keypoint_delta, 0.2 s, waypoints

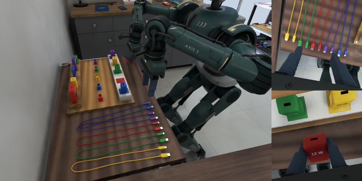R -37 532 978, -24 97 -6, -29 -1 96, 37. L 45 380 499, -9 100 -2, -25 0 97, 56. Base. Camera 614, 0 62 79, 100 0 0

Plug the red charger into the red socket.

R516497475451485527473486455 L500500500 B500500500
